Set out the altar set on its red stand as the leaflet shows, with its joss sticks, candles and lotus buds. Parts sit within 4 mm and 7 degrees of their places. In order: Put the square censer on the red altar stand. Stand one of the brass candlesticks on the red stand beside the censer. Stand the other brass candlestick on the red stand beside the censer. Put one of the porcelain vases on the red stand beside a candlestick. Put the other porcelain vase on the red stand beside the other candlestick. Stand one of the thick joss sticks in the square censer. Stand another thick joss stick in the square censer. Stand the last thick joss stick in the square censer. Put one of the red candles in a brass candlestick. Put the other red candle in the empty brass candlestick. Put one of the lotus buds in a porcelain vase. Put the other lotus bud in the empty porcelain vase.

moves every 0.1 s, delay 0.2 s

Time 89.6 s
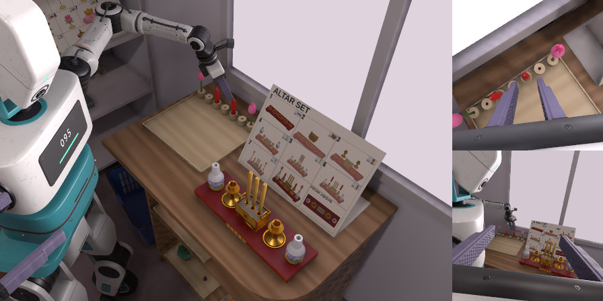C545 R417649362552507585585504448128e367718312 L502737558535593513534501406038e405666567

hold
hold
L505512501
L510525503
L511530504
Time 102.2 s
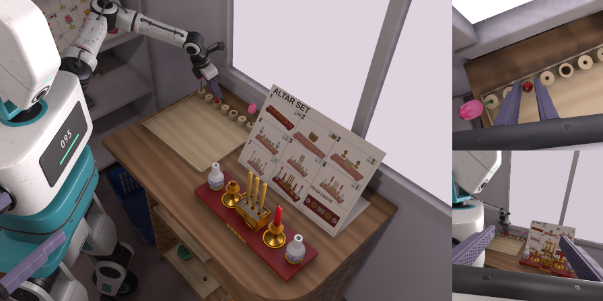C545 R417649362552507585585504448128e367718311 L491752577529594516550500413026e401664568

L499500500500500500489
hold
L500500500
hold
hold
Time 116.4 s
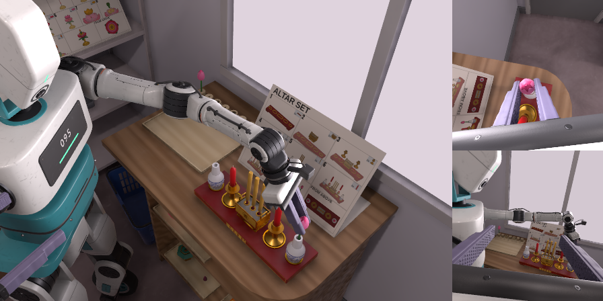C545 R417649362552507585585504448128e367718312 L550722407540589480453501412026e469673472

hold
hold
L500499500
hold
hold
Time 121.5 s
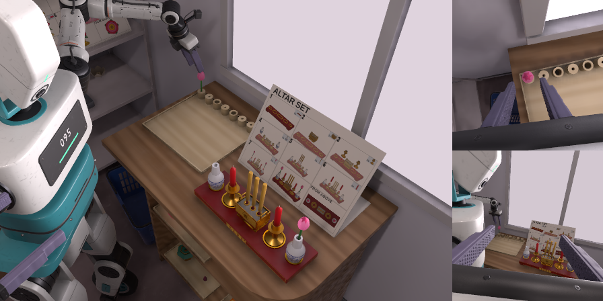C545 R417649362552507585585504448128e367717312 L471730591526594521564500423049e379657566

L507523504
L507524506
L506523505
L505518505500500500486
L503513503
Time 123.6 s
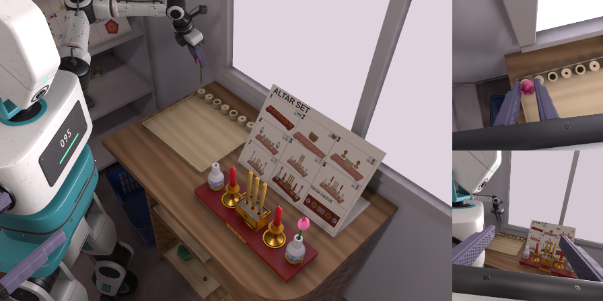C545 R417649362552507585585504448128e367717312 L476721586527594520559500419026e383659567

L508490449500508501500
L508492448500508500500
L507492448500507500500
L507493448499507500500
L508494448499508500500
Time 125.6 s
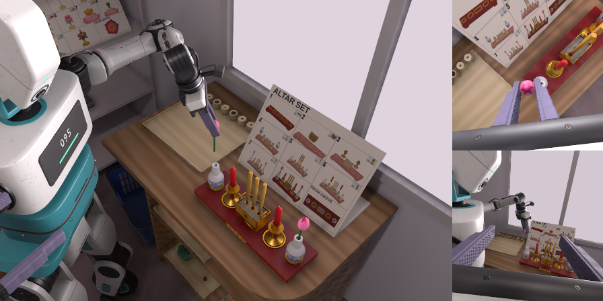C545 R417649362552507585585504447128e367717312 L493709474533594503505502400026e453669541

hold
L500500500499501500500
hold
hold
L500504500500500499500
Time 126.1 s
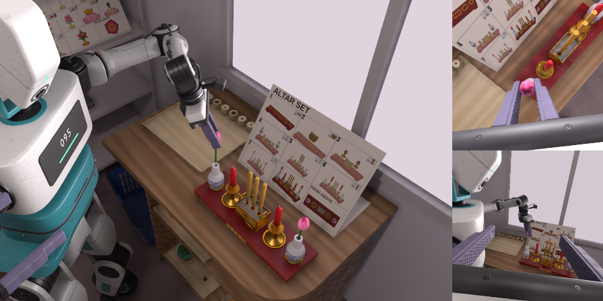C545 R417649362552507585585504448128e367717312 L494711471533594501501501400026e454670540

L500509500
L500510500
L500510500
L500512500
L500513500
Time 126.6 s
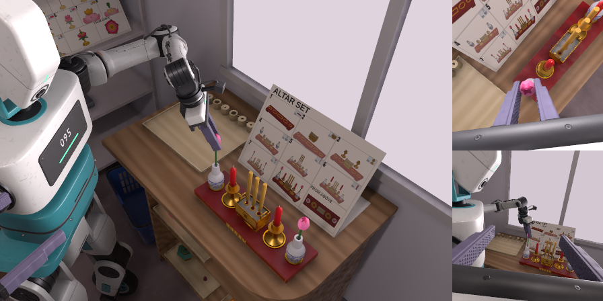C545 R417649362552507585585504448128e367717312 L494714471534594501501501400026e453672540

L501514500
L500514500
L500510501
L500505500
L500502500
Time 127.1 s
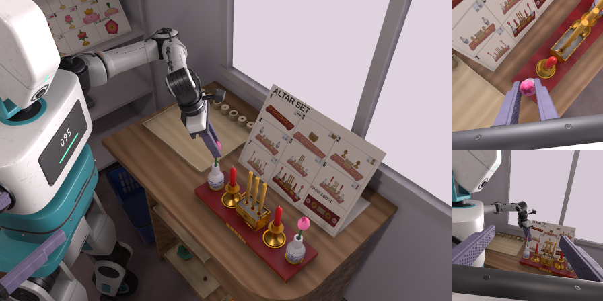C545 R417649362552507585585504448128e367717312 L494721471534594502501501400026e452675541

hold
hold
L500501500500500500517
hold
hold
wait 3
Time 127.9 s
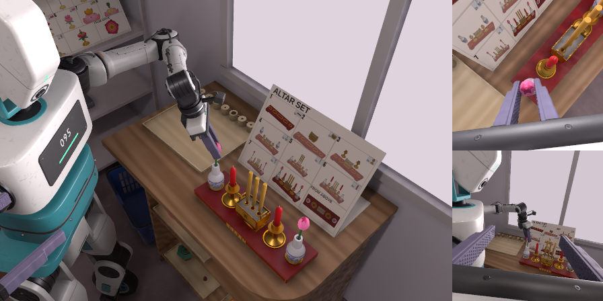C545 R417649362552507585585504448128e367718312 L494722471534594501501501400038e452675541

hold
hold
L500489500
L500478500
L500470499
L499466502500500500537
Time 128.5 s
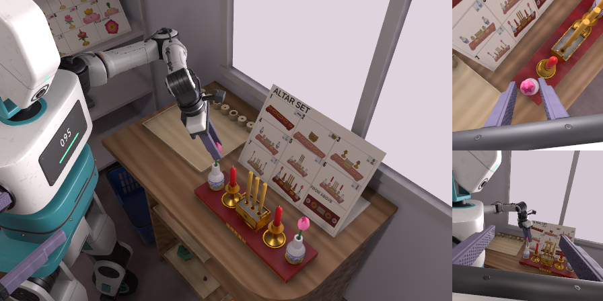C545 R417649362552507585585504448128e367717312 L494718471534594501501501400043e453673541

Re500501500 L496463511500500498500e495478506
L492464520500500497500e485474516
L490468524500500497500
L490473523501500497500
L492479519501500497500
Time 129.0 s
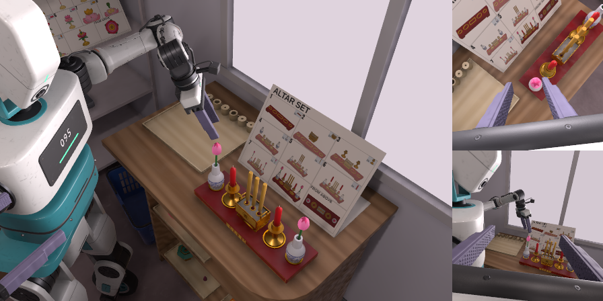C545 R417649363552507585585504448128e367717312 L490698479538592501501501400080e448663546

L495484515
L497492509500499499500
hold
L500500500500500500500
hold
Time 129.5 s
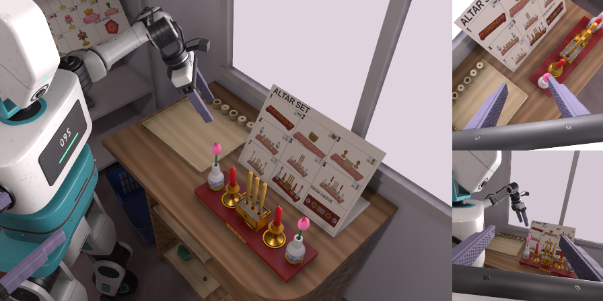C545 R417649362552507585585504448128e367718312 L488692485541591502502501400080e443661550

hold
hold
hold
hold
hold
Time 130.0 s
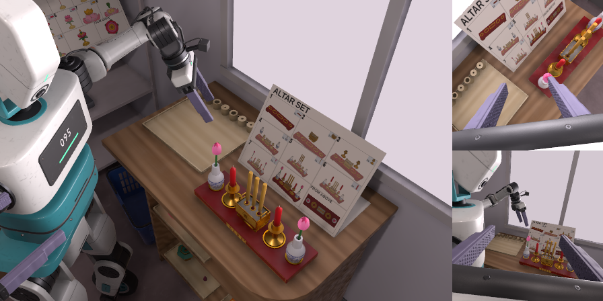C545 R417649362552507585585504448128e367717312 L488692485541591502501501400080e443661550

hold
hold
hold
hold
hold
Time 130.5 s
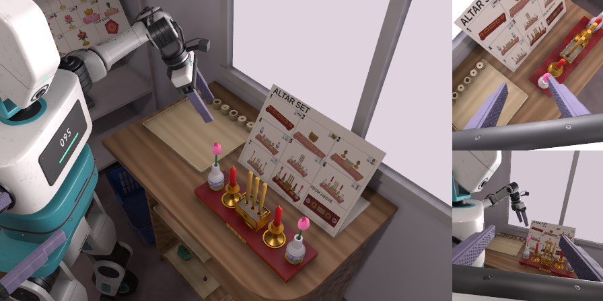C545 R417649362552507585585504448128e367717312 L488692485541591502502501400080e444661550

done
